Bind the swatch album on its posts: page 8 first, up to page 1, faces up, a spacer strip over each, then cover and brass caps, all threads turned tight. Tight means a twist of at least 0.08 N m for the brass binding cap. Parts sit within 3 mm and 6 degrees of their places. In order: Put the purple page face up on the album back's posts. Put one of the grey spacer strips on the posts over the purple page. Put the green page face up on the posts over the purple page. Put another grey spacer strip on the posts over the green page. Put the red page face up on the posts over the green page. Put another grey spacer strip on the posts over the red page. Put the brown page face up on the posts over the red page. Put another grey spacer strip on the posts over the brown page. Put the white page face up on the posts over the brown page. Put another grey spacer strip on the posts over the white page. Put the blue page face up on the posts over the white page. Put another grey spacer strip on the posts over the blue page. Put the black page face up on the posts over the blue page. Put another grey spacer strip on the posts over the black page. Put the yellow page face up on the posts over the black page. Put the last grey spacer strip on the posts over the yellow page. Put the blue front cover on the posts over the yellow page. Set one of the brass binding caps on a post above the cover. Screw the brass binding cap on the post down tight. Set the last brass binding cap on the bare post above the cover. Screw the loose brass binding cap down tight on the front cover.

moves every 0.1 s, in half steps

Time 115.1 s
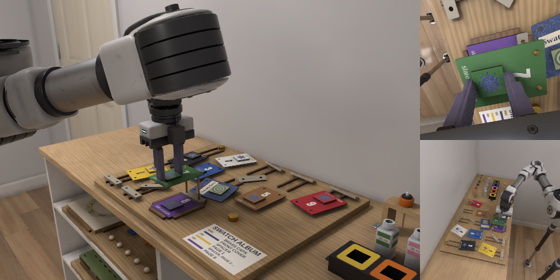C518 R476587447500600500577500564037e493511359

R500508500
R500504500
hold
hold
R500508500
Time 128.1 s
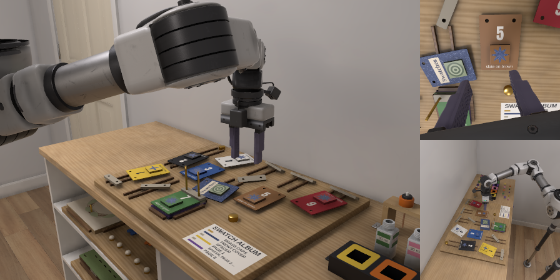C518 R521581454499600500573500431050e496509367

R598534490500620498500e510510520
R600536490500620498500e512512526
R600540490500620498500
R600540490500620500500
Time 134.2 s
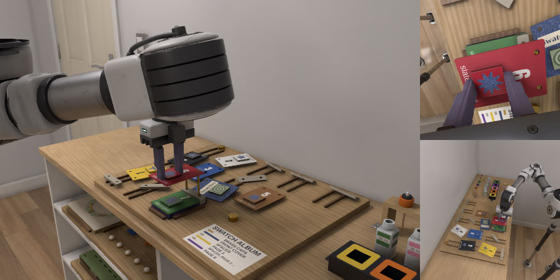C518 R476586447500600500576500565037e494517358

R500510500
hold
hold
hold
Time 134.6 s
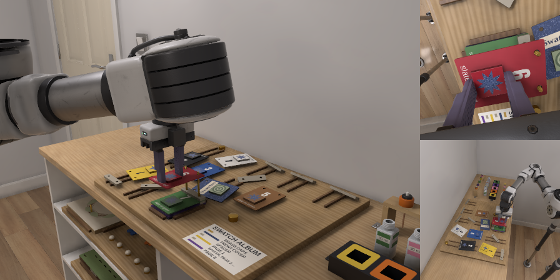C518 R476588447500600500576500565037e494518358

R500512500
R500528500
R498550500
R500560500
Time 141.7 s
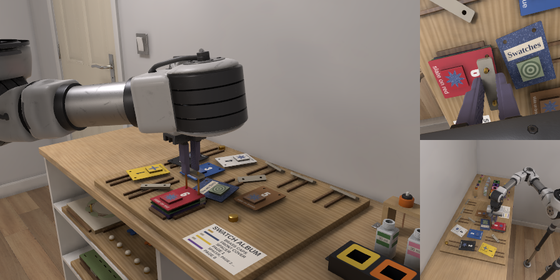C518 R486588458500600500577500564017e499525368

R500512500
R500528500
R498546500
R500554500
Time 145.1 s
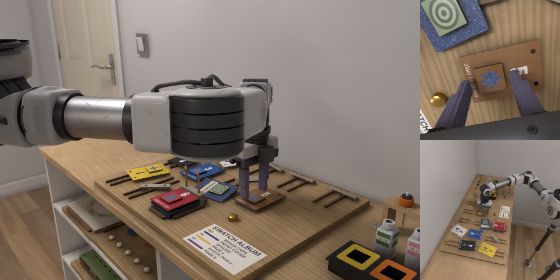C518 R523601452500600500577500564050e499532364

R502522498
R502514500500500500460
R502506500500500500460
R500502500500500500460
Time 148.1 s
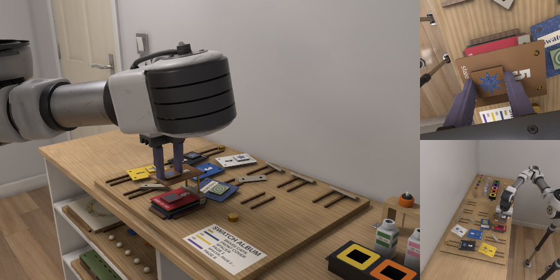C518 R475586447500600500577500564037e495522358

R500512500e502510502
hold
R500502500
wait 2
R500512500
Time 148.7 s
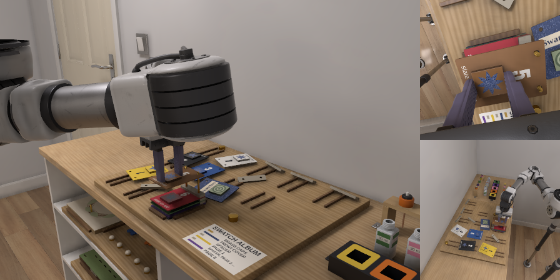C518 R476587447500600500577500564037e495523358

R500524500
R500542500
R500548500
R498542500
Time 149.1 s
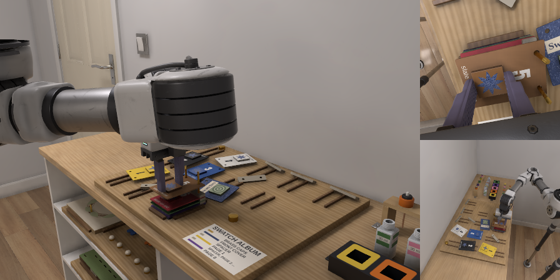C518 R476595447500600500577500564037e496526358

R500526500500500500510
R500512500500500500509
hold
hold
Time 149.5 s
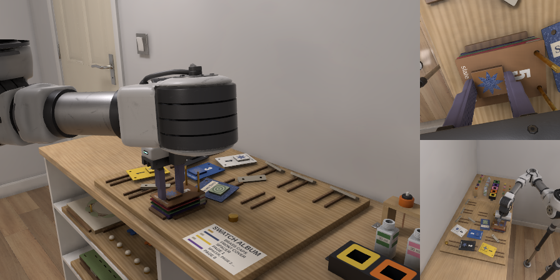C518 R476598447500600500577500564038e496528359

hold
hold
R500498500
R500486502
R498474506500494500500
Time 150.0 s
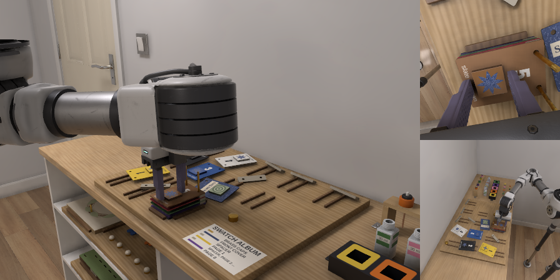C518 R476597447500600500577500564046e496527359

R490468522500478500500
R481474542500460500500
R469492567500436500500
R460512583500416500500
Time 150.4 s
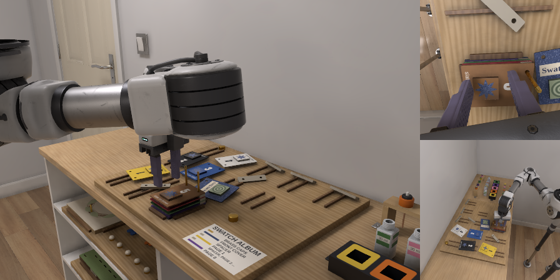C518 R472592455500600500558500581046e500525368

R456524589500410500500
R462526581500420500482
R473518557502444500500
R483510532502468500500
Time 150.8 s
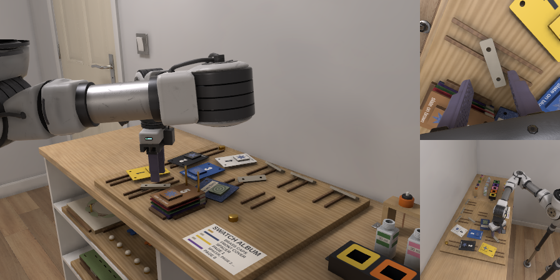C518 R464597470500600499508501600046e504528389

R494504512502486500500
R498500504500496500500
hold
R500500500
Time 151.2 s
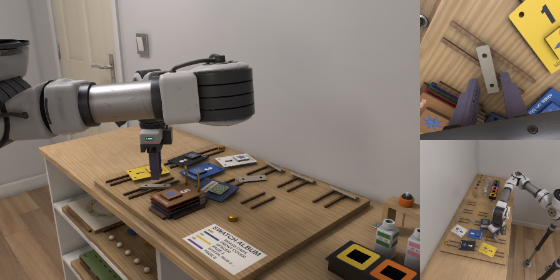C518 R463597472500600500502500600028e504528391

hold
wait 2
R496508500
R492518500500502500500
R490526500e502520506
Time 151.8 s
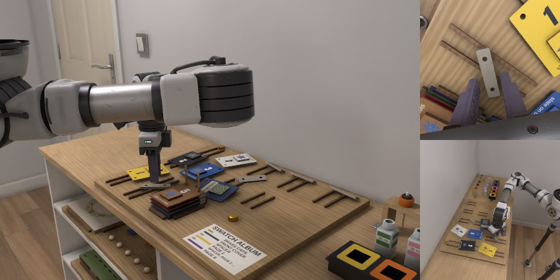C518 R462600472500600500503500600028e504529392

R490528498500502500500
R494524498
R498516500500502500472
R500508500
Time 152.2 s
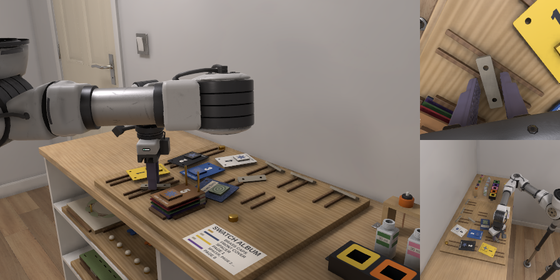C518 R461604472500600500504500600028e505533392

hold
hold
hold
hold
R500496500
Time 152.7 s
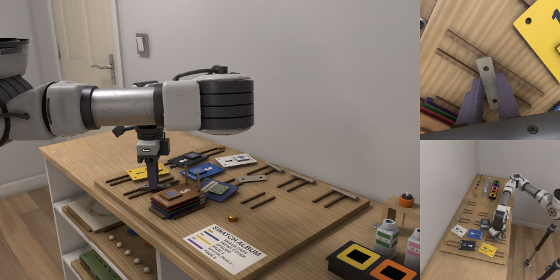C518 R461604472500600500504500600017e505533392

R502478500
R506452498500504500500
R522412488500520500500
R540382477500540500500
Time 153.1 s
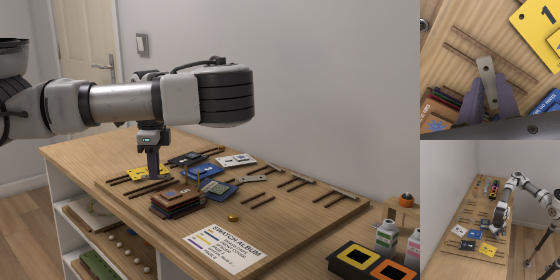C518 R463595471500600500509500600017e504528390

R567392461500564500500
R585426450498582500500
R591474448498588500500
R583510454500580500500
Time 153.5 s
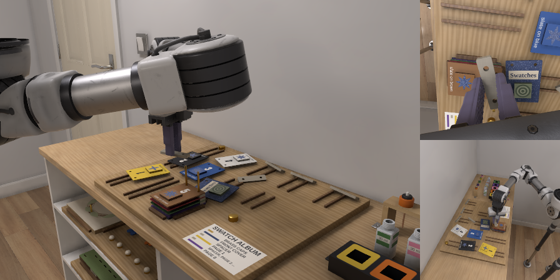C518 R478579462500600500556500583017e500518374

R557530467500556500500
R532532481500532500500e494518476
R512520492e498512492
R504508498500504498500e500508498
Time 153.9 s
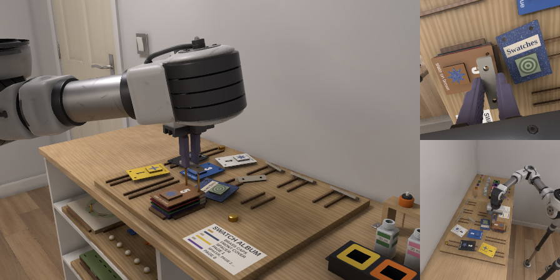C518 R487584457499600500577500564017e499521367

hold
R498500502500500500500
hold
R500502500
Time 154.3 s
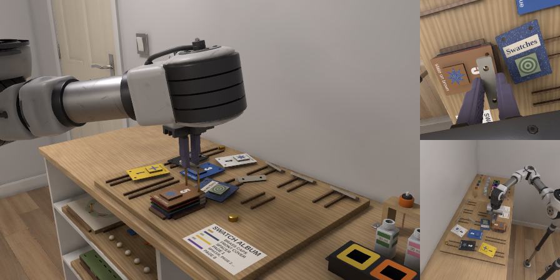C518 R486584458500600500577500564017e499521367

R500506500
R500510500
R500512500
R500512500
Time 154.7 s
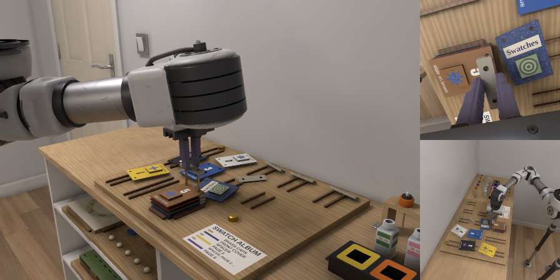C518 R487586458500600500577500564017e499522367

R498512500
R498512500
R500508500
hold
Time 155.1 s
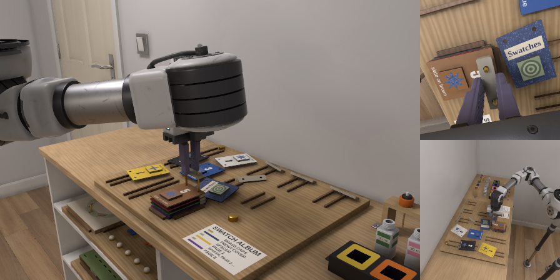C518 R486588457500600500577500564017e499523367

hold
R500502500
R500510500
R500522500
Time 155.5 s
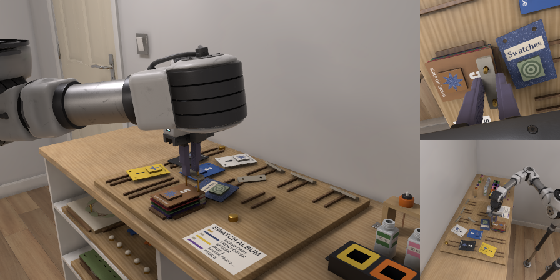C518 R487590457500600500577500564017e499523367

R500536500
R500544500
R500538500
R500524500500500500510
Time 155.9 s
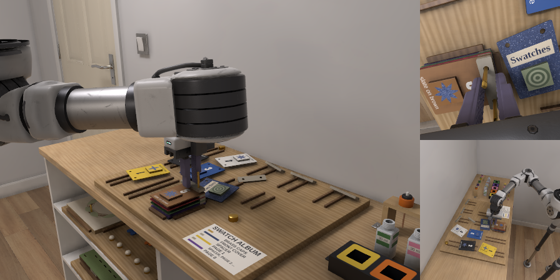C518 R487597457500600500577500564017e500527368

R500510500500500500509
hold
hold
R500498500
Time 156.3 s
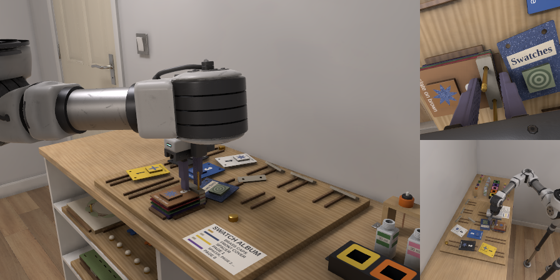C518 R487598457500600500577500564026e500528368

R500492500
R500482500
R500460500
R500436500500502500500
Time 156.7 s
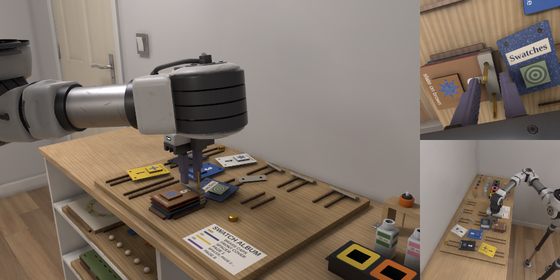C518 R487592458500600500577500564026e500526368

R504422504500508500500
R508426512500522500524
R519446530500552500500
R529470547500584500500
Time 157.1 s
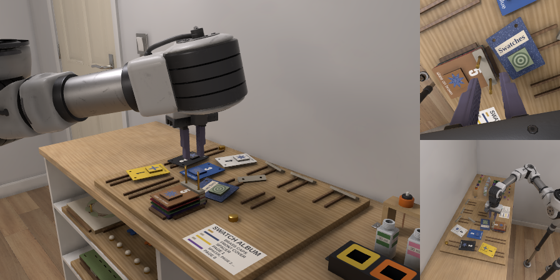C518 R489579461500600500590500543031e499518370

R537492561500606500500
R541504569500618500500
R543514571500624500500
R543520571500626498500
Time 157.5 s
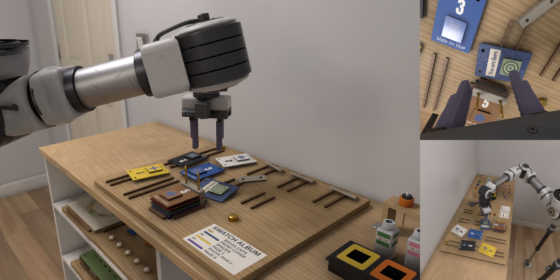C518 R497580475499600500593501463050e501514382

R543526571500624498500e509506570
R543530571500624498500e507510572
R543534569500624500500
R545534571500626498500
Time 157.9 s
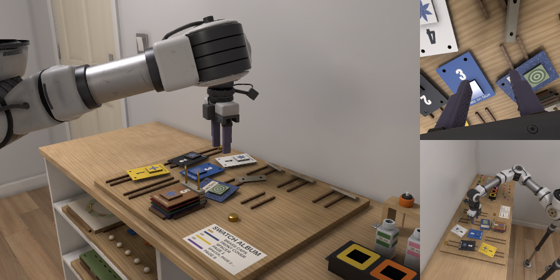C518 R506586489499600500532500405050e502515397

R543534571500626498500
R543534571500624498500
R543532571502624498500
R543528569502622498500
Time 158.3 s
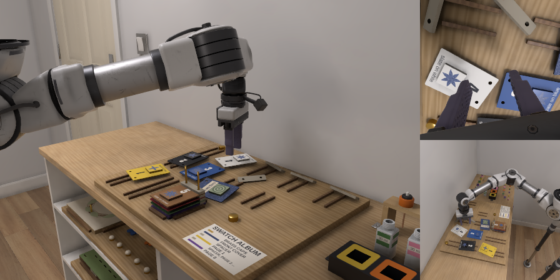C518 R514593503500600500449500414050e501517413

R541522565500616498500
R537516559500604500500
R525510540500572498500
R514506522500542498500
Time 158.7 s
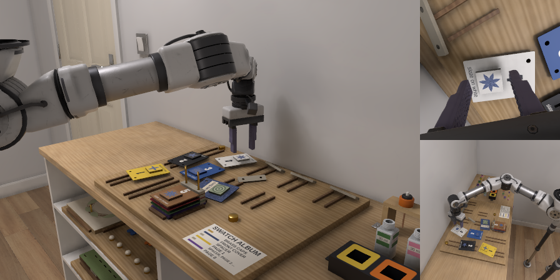C518 R521596513500600499408500460050e498521426

hold
hold
R500500500502500500500
hold
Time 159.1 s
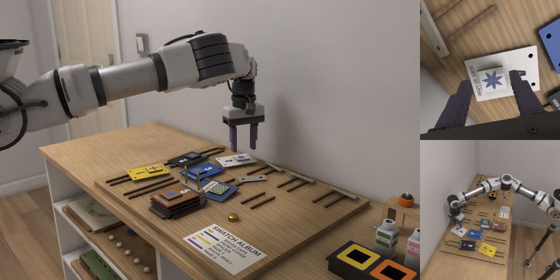C518 R521596514500600500407500464050e498521427

R500500500500500500500
R498506504
R496516510
R494526514500502500500
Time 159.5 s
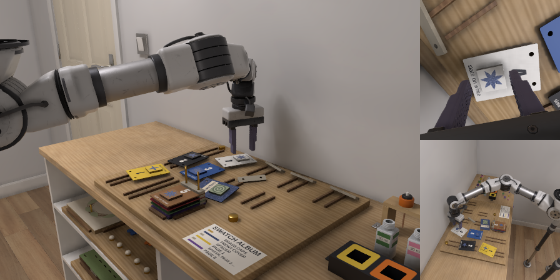C518 R520598515500600500407500464050e498522428

R496530514
R496528510
R496522506
R498512502500500500460
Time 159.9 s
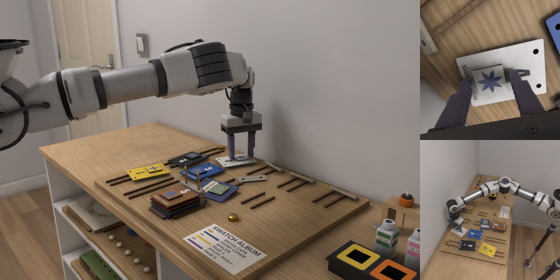C518 R519603517500600500406500465050e497525431

R502504500500500500460
R502500500500500500460
R500500500500500500460
R500500500
hold
R500498500
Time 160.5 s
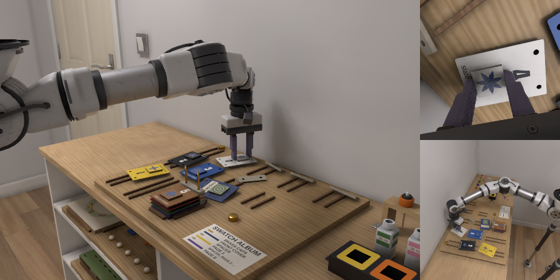C518 R520603517500600500406500465037e497525431

R500494500
R498480496500496500500
R494460490500488500500
R484438474500464500500
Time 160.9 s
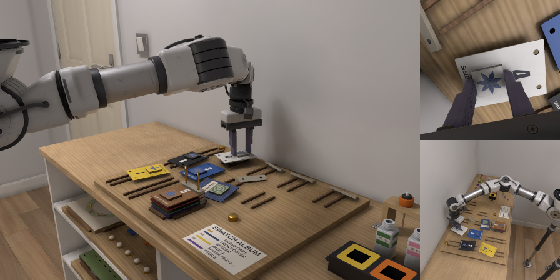C518 R519598516500600500408500460037e497523430

R469422451500432500500
R457418431500402502500
R450426419500386502500
R446444413498378502500e512470402
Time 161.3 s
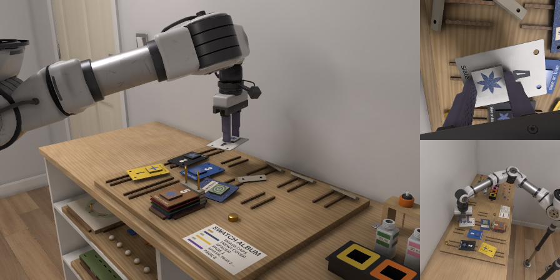C518 R510583502500600501454501411037e500513414

R444466411498374500500e512490404
R444484411498374502500e508498408
R444496411500374502500e504502410
R444500411500374502500e502510412
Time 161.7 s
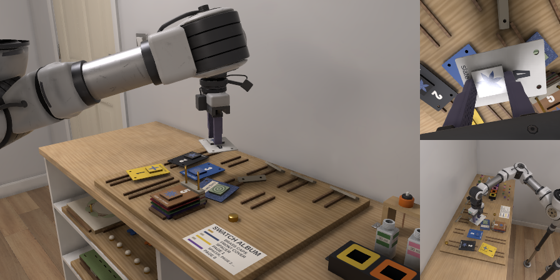C518 R499579484501600501539500408037e501511396

R444500413500374502500
R444500413498376502500
R446502413498376500500
R444502413498374502500
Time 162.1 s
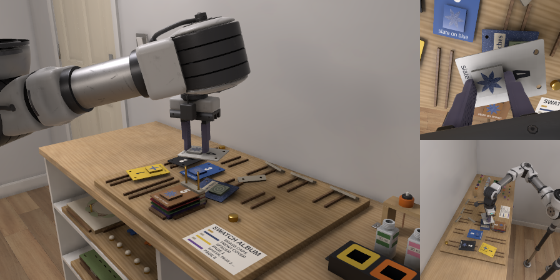C518 R488579467501600500595499470037e500513379

R444500411500374502500
R448504415500380502500
R451514421500388500500
R461520439498412500500
